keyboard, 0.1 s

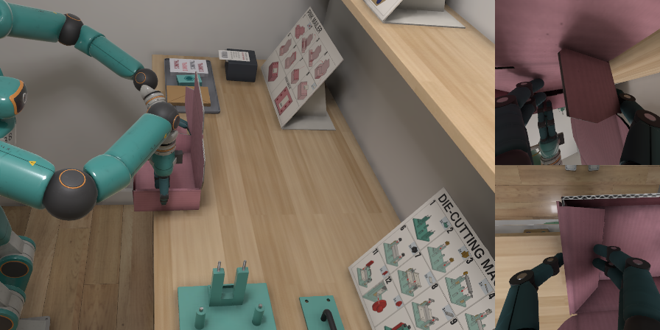R -107 852 933, 2 100 5, -19 -4 98, 39, tips 0 -25 145, 12 32 147, -12 31 146. L -91 865 1133, 50 51 -69, 86 -23 45, 100, tips 0 60 145, 12 -57 146, -12 -57 147. Base. Camera 1723, 8 62 78, 99 -13 0

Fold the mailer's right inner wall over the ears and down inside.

R> d1 f8 x9 thumb 0 1 -1 index 0 -3 -1 middle 0 -4 -1 L> x1 thumb 0 0 -1
